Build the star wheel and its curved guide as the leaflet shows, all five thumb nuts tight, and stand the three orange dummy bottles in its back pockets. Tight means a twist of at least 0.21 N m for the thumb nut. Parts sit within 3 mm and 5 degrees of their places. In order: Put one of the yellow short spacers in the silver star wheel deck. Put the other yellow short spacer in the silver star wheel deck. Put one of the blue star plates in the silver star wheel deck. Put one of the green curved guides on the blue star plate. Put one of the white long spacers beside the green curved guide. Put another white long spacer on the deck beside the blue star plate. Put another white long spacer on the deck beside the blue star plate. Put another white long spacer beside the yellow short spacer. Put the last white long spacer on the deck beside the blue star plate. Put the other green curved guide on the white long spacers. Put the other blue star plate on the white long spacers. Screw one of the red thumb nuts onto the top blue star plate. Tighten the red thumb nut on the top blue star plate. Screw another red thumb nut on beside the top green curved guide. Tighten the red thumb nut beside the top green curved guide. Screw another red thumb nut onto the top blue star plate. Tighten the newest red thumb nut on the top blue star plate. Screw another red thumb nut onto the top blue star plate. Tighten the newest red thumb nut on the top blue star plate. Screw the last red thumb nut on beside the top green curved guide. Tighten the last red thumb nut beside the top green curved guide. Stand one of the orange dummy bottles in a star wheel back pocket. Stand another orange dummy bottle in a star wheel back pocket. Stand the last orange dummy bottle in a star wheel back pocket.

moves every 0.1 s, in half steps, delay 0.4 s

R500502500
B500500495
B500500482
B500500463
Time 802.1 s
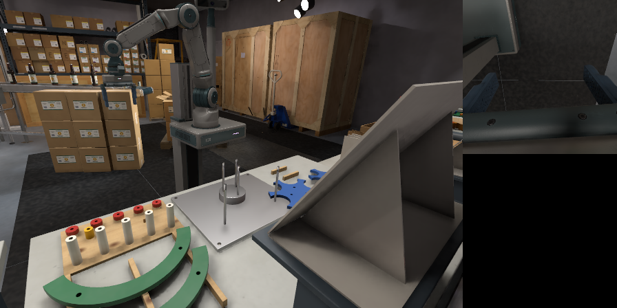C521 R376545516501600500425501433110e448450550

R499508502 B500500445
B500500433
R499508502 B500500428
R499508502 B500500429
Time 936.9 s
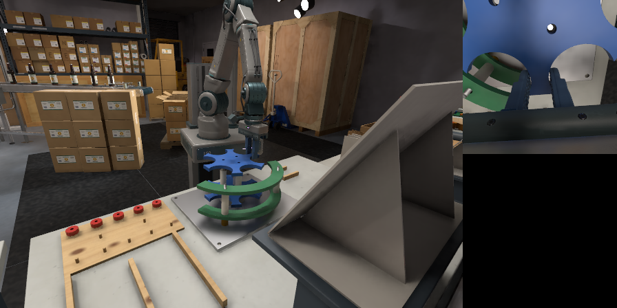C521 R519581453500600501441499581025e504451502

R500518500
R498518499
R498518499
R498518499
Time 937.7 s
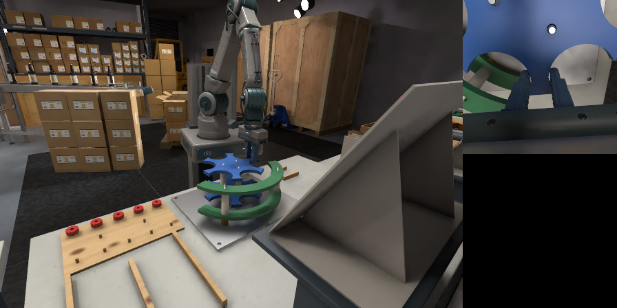C521 R519585453500600501441499581024e507453498

R500508500
hold
hold
hold
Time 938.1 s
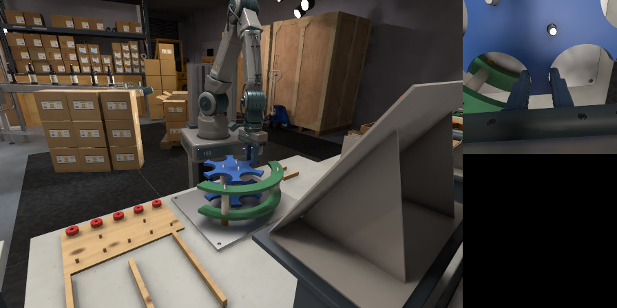C521 R519587453500600502441499581024e509454497

hold
R498510499500500500516
hold
hold
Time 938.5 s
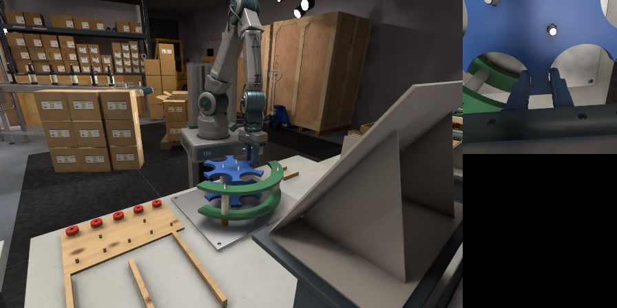C521 R519588453500600501441499581025e509454497

hold
hold
hold
R500488500
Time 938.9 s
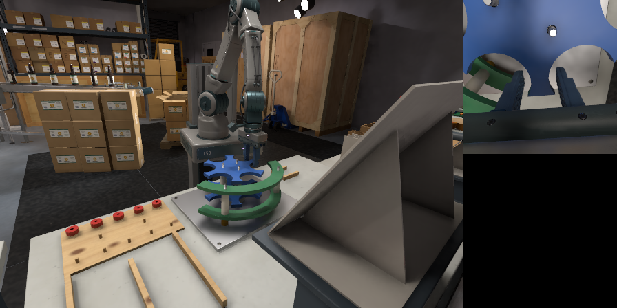C521 R518588453500600501441499581041e509454496

R497466501500496500512
R483448495500480500500
R462444488500460500500
R430456475500442500500
R402474465500432500500
R383494457499426502500
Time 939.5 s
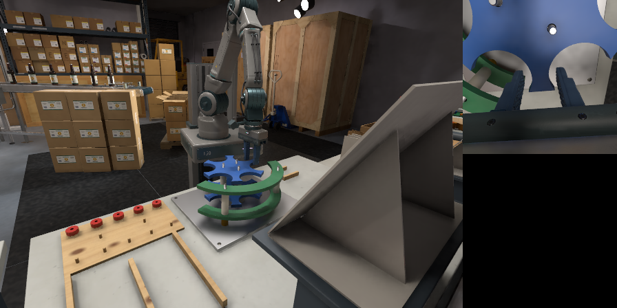C521 R518584453500600501440499580045e507453500

R378508455499424502500
R377516457499422502500
R377520457499422502500
R377522457499424502500
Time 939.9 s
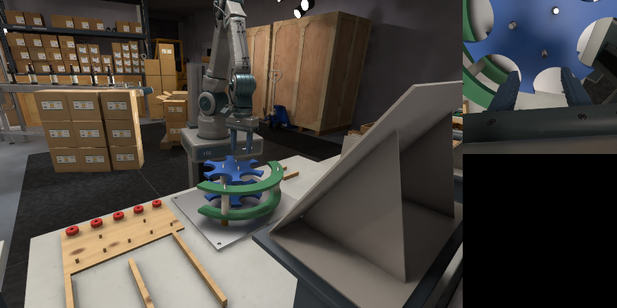C521 R506574448500600501416500554053e494449504

R377524457499424502500
R377528457499422502500
R379534458499422502500
R386550461500422500500
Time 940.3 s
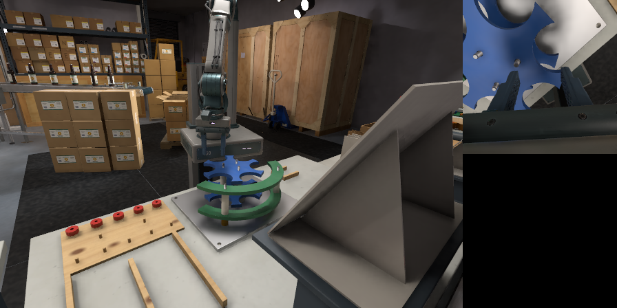C521 R481574440500600501400500503053e489450497

R396570463500422500500
R415594471499422502500
R434608476499424502500
R461610486500432500500e437560432
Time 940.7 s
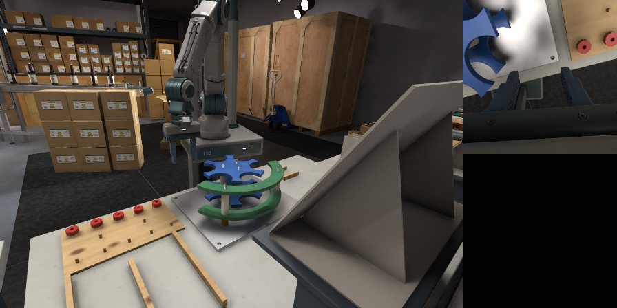C521 R457578431500600501412500452053e481454484

R478600491500442500500e447556445
R493576497497458501500e465540464
R498550499497474501500e476524479
R502528501
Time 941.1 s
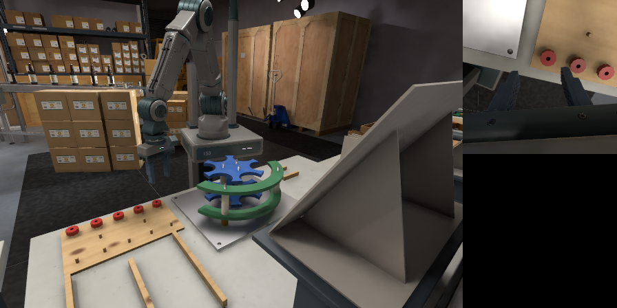C521 R439594425501600501449501414053e466464467

R503514499500496500500
hold
R500506500
hold
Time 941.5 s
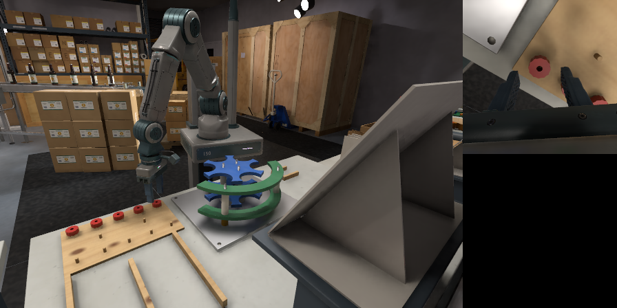C521 R436609424501600501478501402053e458473459

R500516500
R500528500
R500538500
R499542502
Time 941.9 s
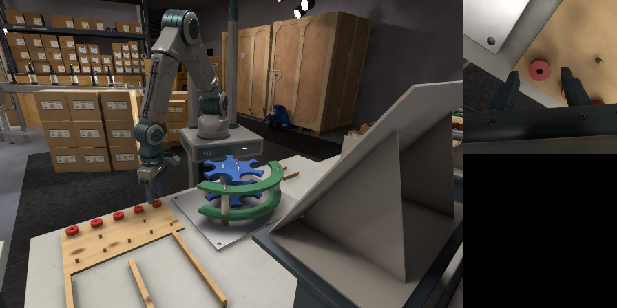C521 R436610424501600501480501402053e458473459

R499534502
R500522500
hold
hold
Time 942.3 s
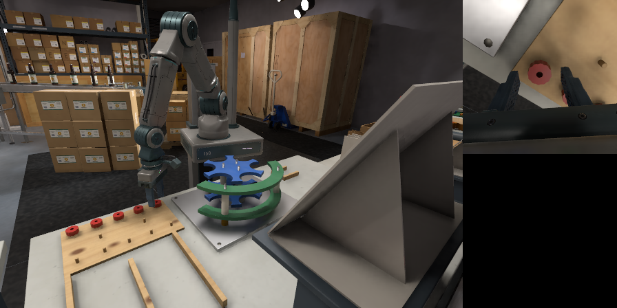C521 R436613424501600501480501402053e456476457

R500506500500500500460
R500506500500500500460
R500508500500500500460
hold
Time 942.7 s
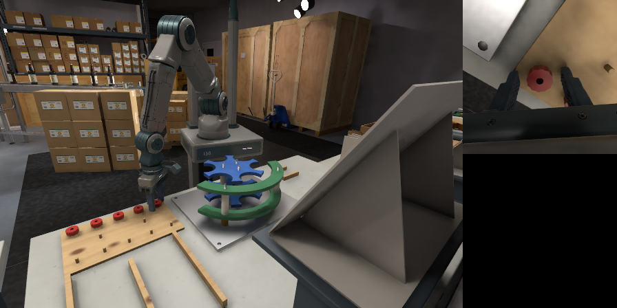C521 R436617424501600501480501402053e455478455

hold
R500508500500500500469
hold
hold
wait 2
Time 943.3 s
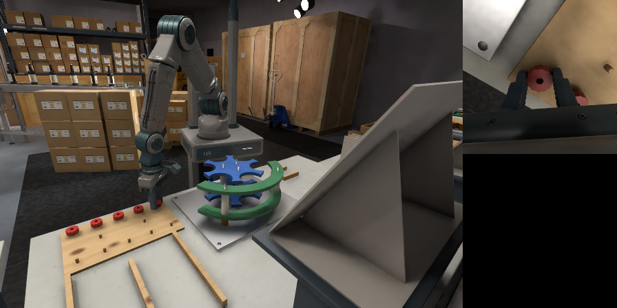C521 R436617424501600501480501402031e455478455

R500500500
R500492500
R500476500
R504462502500498500500
R516440504500482500500
R531424509500462500500
R557420515500448500500
R578428522500442500500
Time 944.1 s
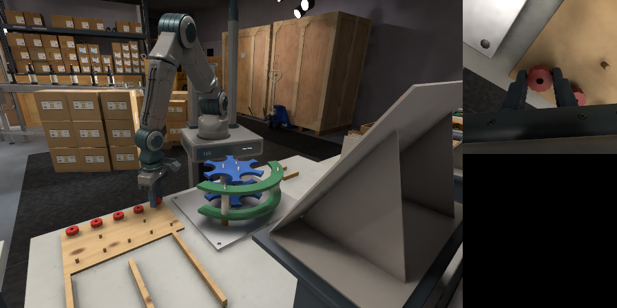C521 R436613424501600501480501402031e456476457

R594438524502440501500
R599444527502442501500
R604452526501442498500
R606456527501442498500
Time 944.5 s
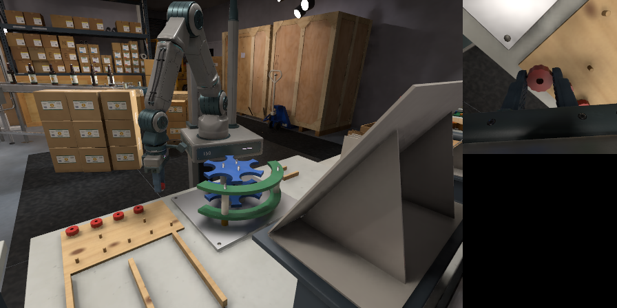C521 R442598426501600500502500400031e462465468

R606460527501440498500
R606462527500442500500
R601472528500446500500
R592486524500452500500
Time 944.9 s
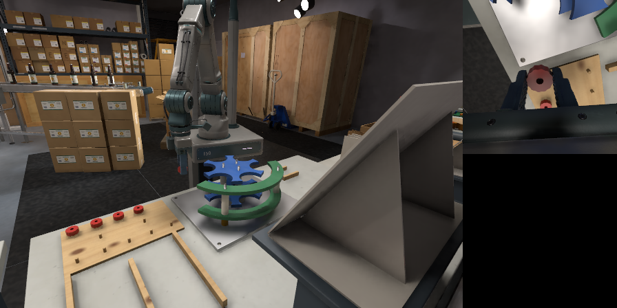C521 R461585431500600501542500409031e471455482

R568508518503462499500
R545524511501472498500
R520528504501484498500
R508522501
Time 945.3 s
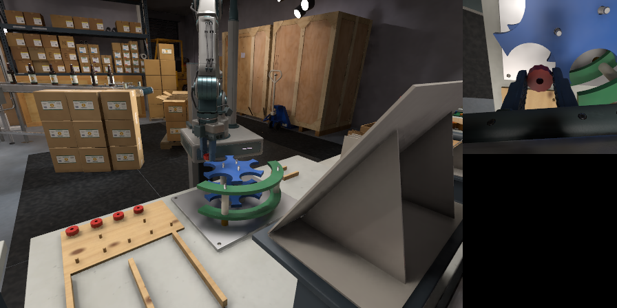C521 R483576436500600500575500434031e478450493

hold
hold
hold
R497510501
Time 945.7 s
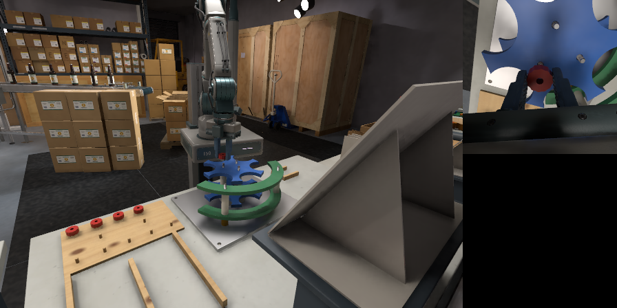C521 R493577439500600501587500451031e480451492

R497514501
R500516500
R500518500e509502495
R500518500
R500518500
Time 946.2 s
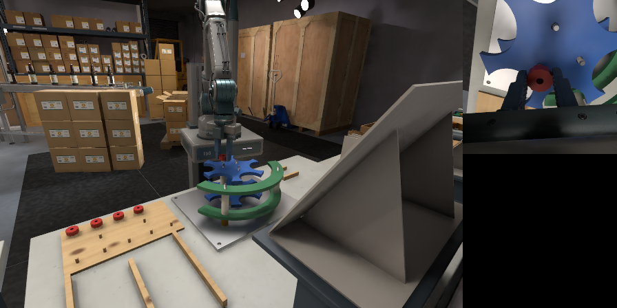C521 R493578439500600501587500451031e480451492

R500518500
R500518500
R500516500
hold
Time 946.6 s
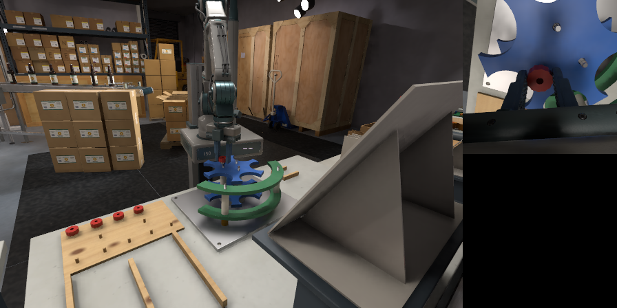C521 R493580439500600501587500451031e481451490

hold
hold
R499510502
R499512502499508502500
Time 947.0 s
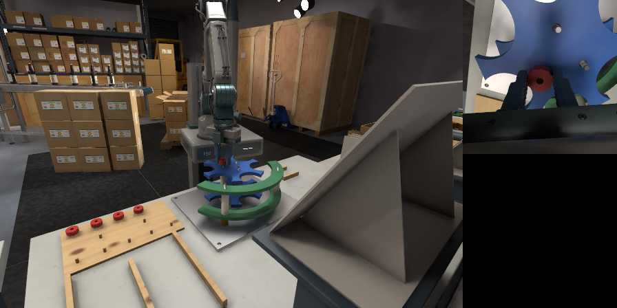C521 R493582439500600501587500451031e481452488

R500512500499550502500
R499510502500596500500
R499510502500622500500
R500510500500628500500
R500510500500630500500
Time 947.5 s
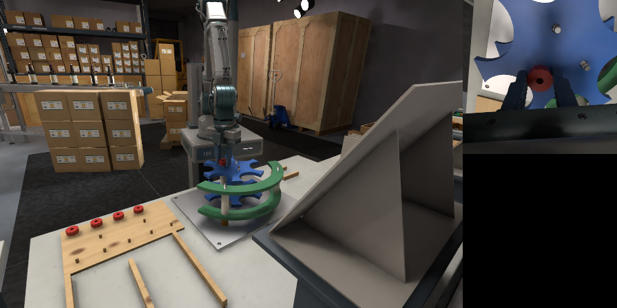C521 R493582439500600501585500447031e481452488

R500510500498630499500
R500510500498628499500
R500510500500628500500
R500510500500628500500
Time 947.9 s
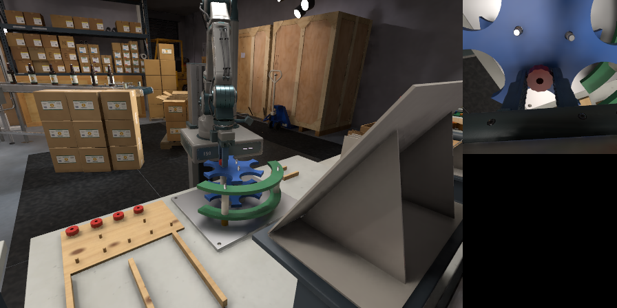C521 R493582439500600501518501402031e485452489

R500510500498630499500
R500510500498630499500e529502504
R500510500500628500500e532504502
R500510500500628500500e532504502
